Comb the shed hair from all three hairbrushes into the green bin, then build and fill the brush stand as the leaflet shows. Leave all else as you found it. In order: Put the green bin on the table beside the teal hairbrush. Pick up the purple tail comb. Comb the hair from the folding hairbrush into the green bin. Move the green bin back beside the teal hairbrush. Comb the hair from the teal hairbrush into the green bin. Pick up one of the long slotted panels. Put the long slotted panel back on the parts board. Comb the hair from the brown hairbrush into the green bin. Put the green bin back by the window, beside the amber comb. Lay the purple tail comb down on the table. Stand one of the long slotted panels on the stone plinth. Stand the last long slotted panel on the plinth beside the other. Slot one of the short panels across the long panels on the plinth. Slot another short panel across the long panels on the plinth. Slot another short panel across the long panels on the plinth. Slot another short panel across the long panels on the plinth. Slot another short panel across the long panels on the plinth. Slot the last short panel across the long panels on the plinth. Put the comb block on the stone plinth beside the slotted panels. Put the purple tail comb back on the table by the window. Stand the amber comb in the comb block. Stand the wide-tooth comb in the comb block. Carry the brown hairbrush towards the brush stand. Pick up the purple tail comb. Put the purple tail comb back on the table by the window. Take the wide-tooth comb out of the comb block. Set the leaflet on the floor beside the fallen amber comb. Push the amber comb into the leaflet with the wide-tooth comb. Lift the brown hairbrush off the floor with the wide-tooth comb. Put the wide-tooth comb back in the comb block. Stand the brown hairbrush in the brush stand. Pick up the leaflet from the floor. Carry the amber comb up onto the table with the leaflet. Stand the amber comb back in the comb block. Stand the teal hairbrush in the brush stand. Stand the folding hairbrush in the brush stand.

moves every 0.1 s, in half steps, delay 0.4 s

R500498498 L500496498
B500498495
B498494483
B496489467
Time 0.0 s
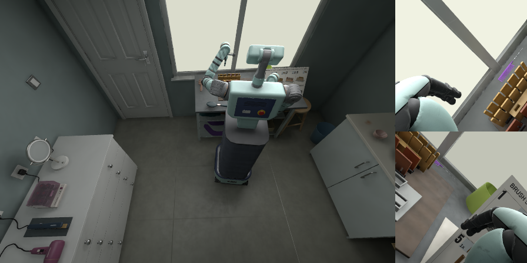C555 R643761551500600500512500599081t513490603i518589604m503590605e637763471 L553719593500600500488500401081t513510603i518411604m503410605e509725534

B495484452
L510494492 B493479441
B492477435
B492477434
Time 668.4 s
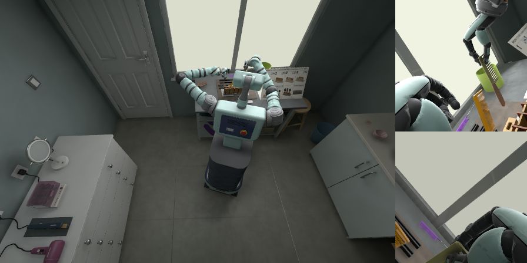C555 R601738593498599517490483598000t513532604i517545605m503543605e639733505 L559740572547588510449536422023t514486591i513436592m505463562e459705519

R501508497
hold
hold
hold
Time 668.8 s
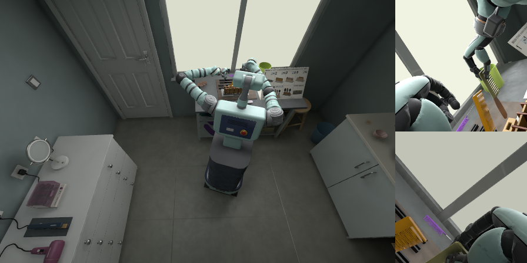C555 R599747594501599515493485599000t513532604i517545605m503543605e636735505 L560740572547588510449536422023t514486591i513436592m505463562e459705519

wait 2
R501496496501502502500
R501498496499502504500
hold
R502500495499502504500
R502500495499502504500
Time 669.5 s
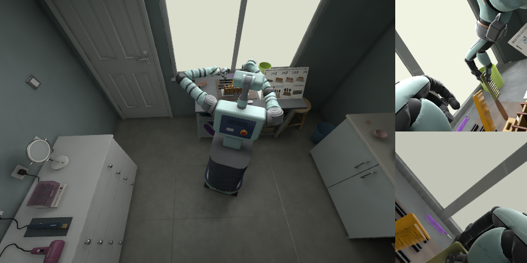C555 R599748594501599515492485599000t513532604i517545605m503543605e636736505 L560740572547588510449536422023t514486591i513436592m505463562e459705519

R501500496499502504500
R501498497499502504500
hold
hold
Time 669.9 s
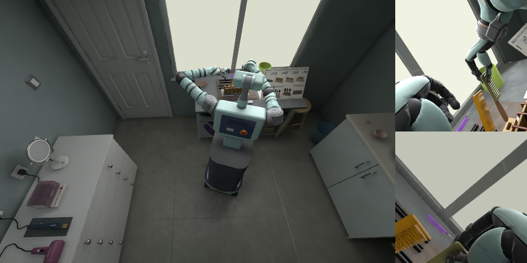C555 R599749594498599515494485599000t513532604i517545605m503543605e636737505 L560740572547588510449536422023t514486591i513436592m505463562e459705519

R501498496
hold
hold
hold
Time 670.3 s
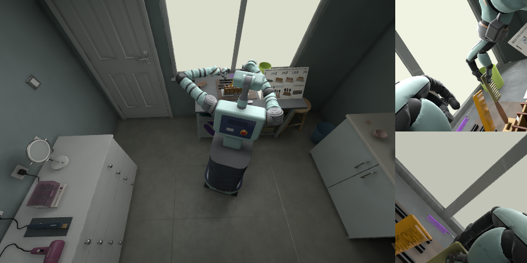C555 R599749594496599514496486599000t513532604i517545605m503543605e636737505 L560740572547588510449536422023t514486591i513436592m505463562e459705519

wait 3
R502498495
R502500495
R501502497
R501502497
R501504496
R501508496
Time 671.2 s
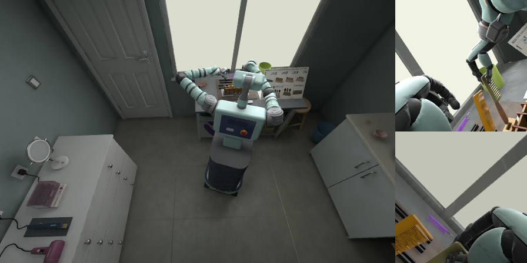C555 R599750594496599514496486599000t513532604i517545605m503543605e636738505 L560740572547588510449536422023t514486591i513436592m505463562e459705519

R501510497
R501510497
R501508496
R501506496t501510497m500497499
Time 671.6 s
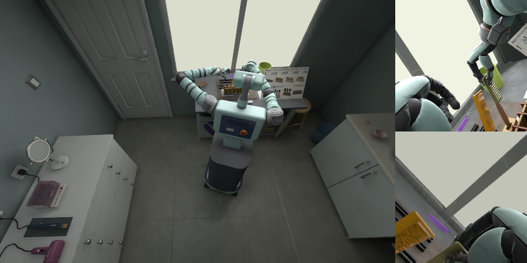C555 R599751594496599514496486599000t513532604i517545605m503543605e636738505 L560740572547588510449536422023t514486591i513436592m505463562e459705519

hold
hold
R501498497
hold
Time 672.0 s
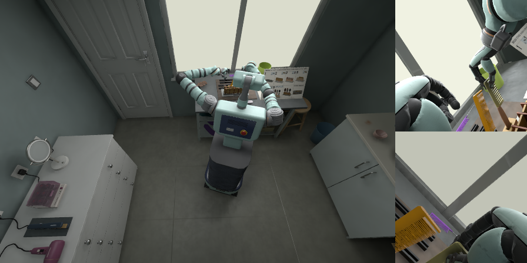C555 R599754594496599514496486599000t513532604i517545605m503543605e637740504 L560740572547588510449536422023t514486591i513436592m505463562e459705519

hold
R501502497498498501500
R501510497
R502520499497496499500
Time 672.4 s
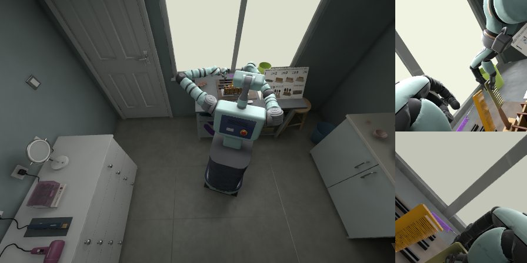C555 R599755594496599514496486599000t513532604i517545605m503544606e637740504 L560740572547588510449536422023t514486591i513436592m505463562e459705519

R503526501497494497500
R502524499497494499500
R501520497
R501512497
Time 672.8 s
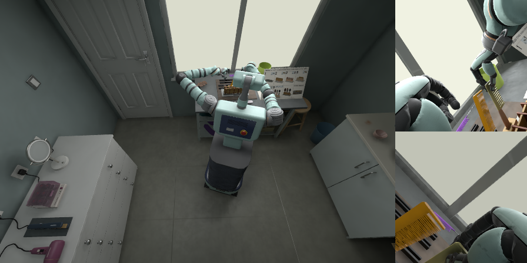C555 R599756594495599513495487599000t513532604i517545605m503544606e636741504 L560740572547588510449536422023t514486591i513436592m505463562e459705519

R501504497
R502500495
hold
hold
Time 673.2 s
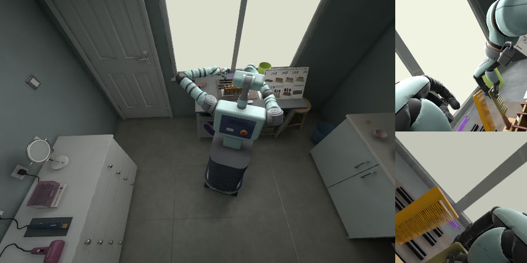C555 R599762595496599511491489599000t513532604i517545605m503544606e636743504 L560740572547588510449536422023t514486591i513436592m505463562e459705519

R501496497
hold
hold
Lt500501503i500497504m500500504
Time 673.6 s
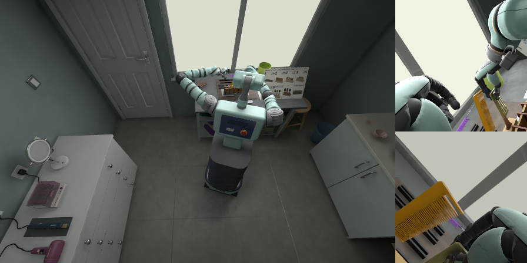C555 R599763595496599511491489599000t513532604i517545605m503544606e636743504 L560740572547588510449536422023t514486591i513436592m505463562e459705519

Lt500507510i500489511m499498518
Lt501516513i502480512m498481536
Lt500522509i503480507m498454537
Lt500518503i505488502m499455524
Lt498509499i503495499m500466507
Lt499503499m500484500
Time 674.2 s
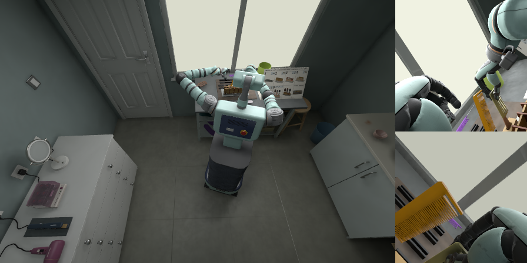C555 R599763595496599511491489599000t513532604i517545605m503544606e636743504 L560740572547588510449536422031t514490598i513428600m505463574e459705519

hold
hold
Lt500501500
hold
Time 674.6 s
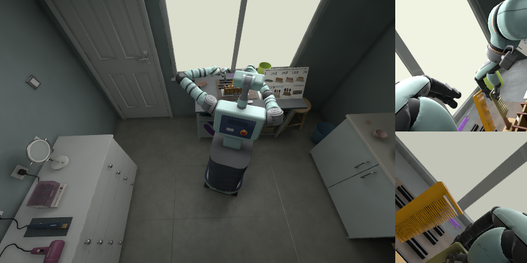C555 R599763595496599511491489599000t513532604i517545605m503544606e636743504 L560740572547588510449536422081t513509604i517412605m503415606e459705519

hold
Rt500507498i500494498
Rt500502499i500498499m500499499
Rt500499500i500501500m500501500
Rt500499500i500502500m500502500
Rt500499500i500502500m500502500
Rt500498500i500502500m500503500
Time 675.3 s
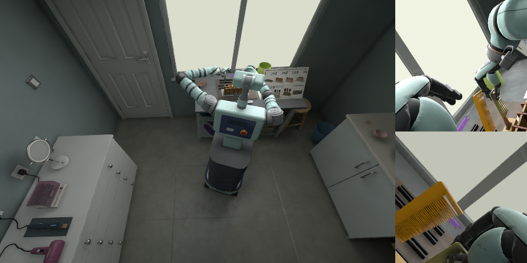C555 R599763595496599511491489599000t513532604i517545606m503544606e636743504 L560740572547588510449536422081t513511603i517414605m503411605e459705519

Rt500494500i500506500m500507500
Rt500489500i500511500m500513500
Rt500489500i500512500m500513500
Rt500493500
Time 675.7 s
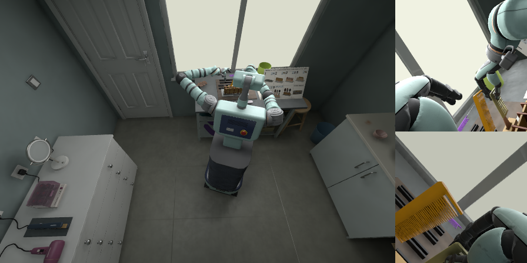C555 R599763595496599511491489599003t513530604i517547606m503546606e636743504 L560740572547588510449536422081t513511603i517414605m503411605e459705519

Rm501504500
hold
hold
hold
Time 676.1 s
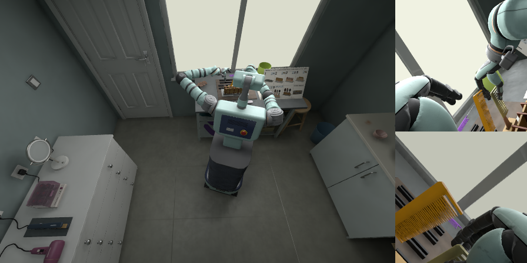C555 R599763595496599511491489599023t512521604i517556606m503557606e636743504 L560740572547588510449536422081t513511603i517414605m503411605e459705519

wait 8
L499498498
R501492496 L491502503
R501484496 L478506510500498500500
R502474493 L461516520499490503500
R504464492 L445526530498484505500
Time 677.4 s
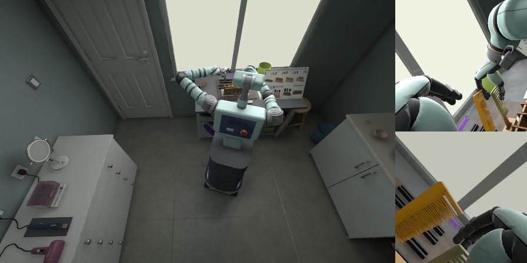C555 R599763595496599511491489599030t512518604i517560606m504561606e636743504 L560740572547588510449536422081t513511603i517414605m503411605e459705519

R503450490 L438536539493474509500
R503440490 L432542548489466512500
R505440490 L429544551488462513500
R503448490 L429546551486458514500
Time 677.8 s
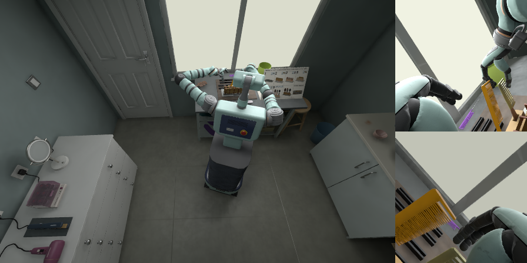C555 R599760595496599511491488599030t512518604i517560606m504561606e636742504 L553743576546588512453535419081t513511603i517414605m503411605e457705517

R502464493 L429546551486456515500
R502480495 L430546553486458515500
R503490497 L430546553486458515500
L430546553486456515500e526508531
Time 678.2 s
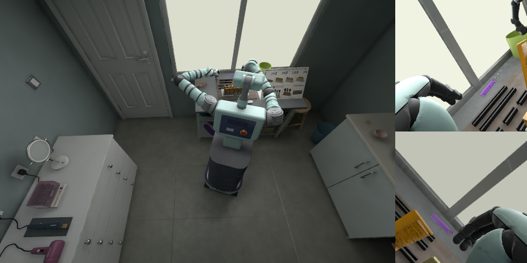C555 R599748593496599511491488599030t512518604i517560606m504561606e636737505 L537754587535593514473524407081t513511603i517414605m503411605e455706516

L431546552486456515500e534512535
L432546554486458515500
L430546553488458515500
L431546552488460515500
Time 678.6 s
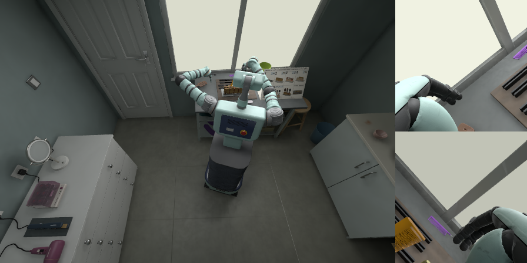C555 R600744593496599511491489599030t512518604i517560606m504561606e636734506 L520765599521597512502512401081t513511603i517414605m503411605e458709519

L440548545490466514500
L451548536493472511500
L468546524496482508500
L483540512499490504500
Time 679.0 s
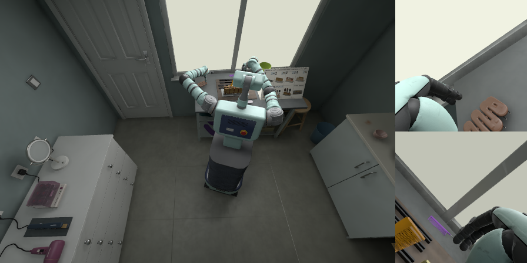C555 R600745593496599511491489599030t512518604i517560606m504561606e636734506 L504776611508600505532503405081t513511603i517414605m503411605e464713526

L493528505501496502500
L499518498
L503508497
hold
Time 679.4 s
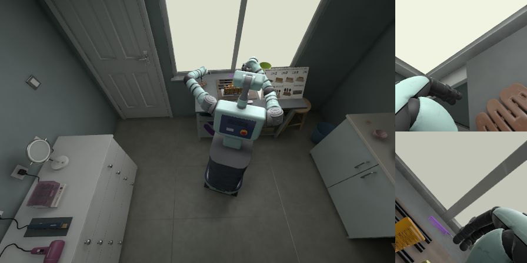C555 R600745593496599511491489599030t512518604i517560606m504561606e636734506 L494787618501600500548500412081t513511603i517414605m503411605e472719532

hold
hold
L501502497
L501510497
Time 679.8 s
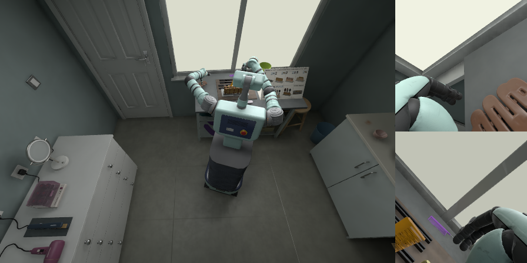C555 R600745593496599511491489599030t512518604i517560606m504561606e636734506 L494792619500600500549500413081t513511603i517414605m503411605e474722533

L501520496
L502528495
L503528497
L501524497
L501518496
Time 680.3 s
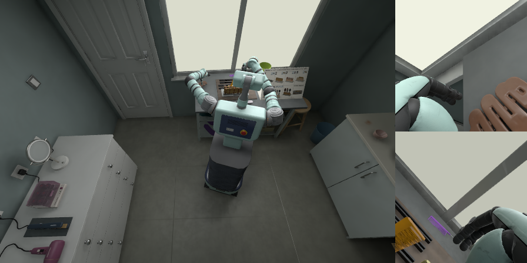C555 R600745593496599511491489599030t512518604i517560606m504561606e636734506 L494793619500600500549500413081t513511603i517414605m503411605e474723533

L501510496
hold
hold
hold
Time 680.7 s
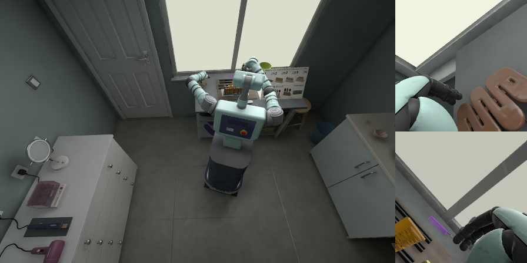C555 R600745593496599511491489599030t512518604i517560606m504561606e636734506 L494800619500600500549500413081t513511603i517414605m503411605e476727534

hold
Lt500497501i500501500m500502500
Lt500495501i500503500m500505500
hold
Lt500495501m500505500
Lt499494500i501498499m500505500
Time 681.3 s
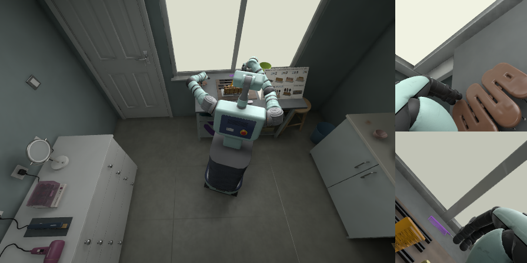C555 R600745593496599511491489599030t512518604i517560606m504561606e636734506 L494802618500600500549500413081t513511603i517414605m503411605e476728534

Li501497498m500505500
Lt500501500i501493498m500505500
L501496497i500493498m500505500
Lm500505500
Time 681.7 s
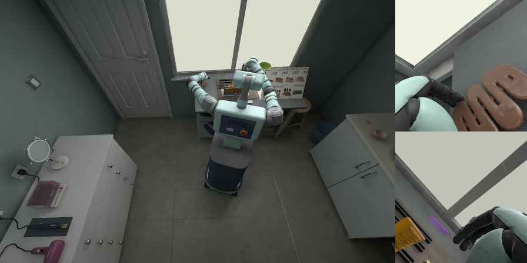C555 R600745593496599511491489599030t512518604i517560606m504561606e636734506 L494802618500600500549500413074t513505605i517420607m503417605e476728534

Lm500505500
Lm500505500
Lt500494501i500501500m500501500
Lt500488502i500504501m500501500
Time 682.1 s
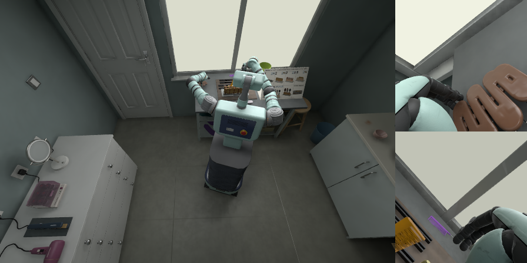C555 R600745593496599511491489599030t512518604i517560606m504561606e636734506 L494802618500600500549500413073t513505604i518416606m503423605e476728534

Lt500483502i500507502m500503500
Lt500487501m500505499
Li500505501m501506499
hold
Li499506501
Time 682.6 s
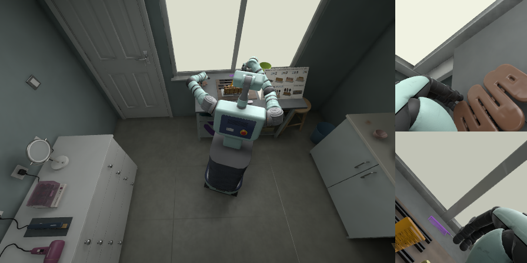C555 R600745593496599511491489599030t512518604i517560606m504561606e636734506 L494802618500600500549500413068t513503605i518418606m503425605e476728534

hold
hold
hold
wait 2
L501490497
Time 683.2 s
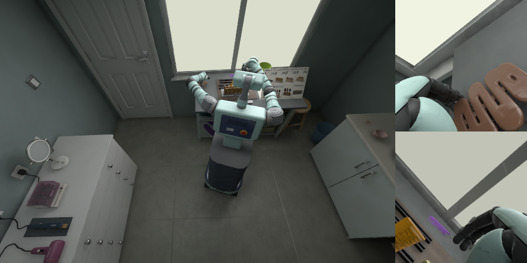C555 R600745593496599511491489599030t512518604i517560606m504561606e636734506 L494802618500600500549500413065t513500605i518419607m503425605e476728534

L501484497
L501474496
L501464496
L501454497
L503448497
L501446497
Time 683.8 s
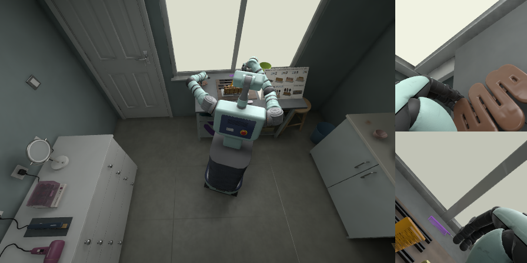C555 R600745593496599511491489599030t512518604i517560606m504561606e636734506 L494800619500600500549500413065t513500605i518419607m503426605e476727534

L501450497
L501462496
L501476496
L501486497
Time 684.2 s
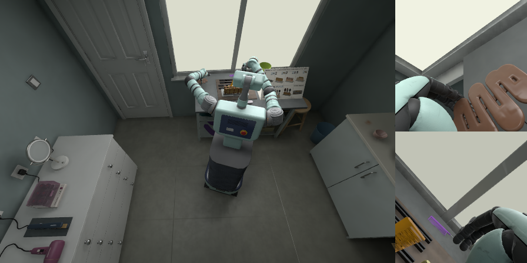C555 R600745593496599511491489599030t512518604i517560606m504561606e636734506 L494791618500600501548500413065t513500605i518419607m503426605e474722533

L501492497
hold
hold
R499498498506496500500t500495500i500505500m500505500 L506488487499502498500
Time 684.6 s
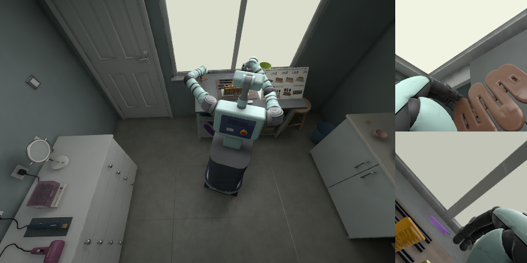C555 R600745593496599511491489599030t512518604i517560606m504561606e636734506 L494785618500600500549500413065t513500605i518419607m503426605e473719532

R497500499514492497500t500489500i500511500m500510500 L515478476500504494500
R493500498524488496500t500485500i500515500m500515500 L528464460498508488500
R488500496535484496500t500482500i500517500m500517500 L540456445496514482500
R485500488542478498500t500484500i500515500m500515500 L551452433494518477500
R484500480542472498500m500510499 L558450424492520473500
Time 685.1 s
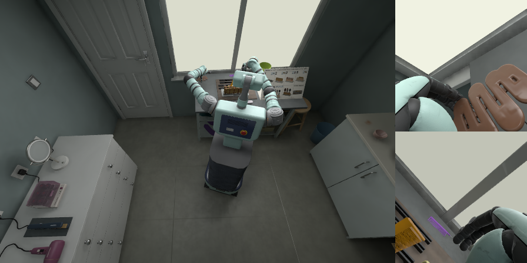C555 R599745593496599513490487599032t512517604i517561606m504562606e637735505 L494784618501600500548500412065t513500605i518419607m503426605e472718532

R485500469542468500500 L561452421492522471500
R481500460543466502500 L562452423491522469500
R482498455540466500500 L562452423489522470500
R483498457540466500500 L564452422489522470500
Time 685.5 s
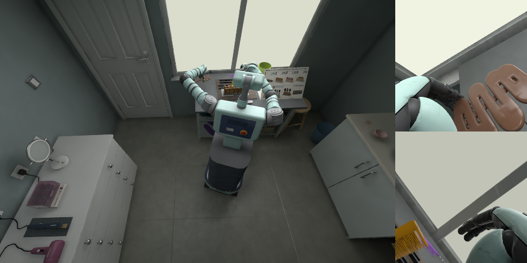C555 R597745594496593536478464591071t512497605i518582606m504581606e643744502 L503776607513599497539492408065t513500605i518419607m503426605e464712526

R483498457541464502500 L564450422491522469500
R483498457541464502500 L564450422491522469500
R483498459540464500500 L564452422489522470500
R481498460540464500500 L562454423489522470500
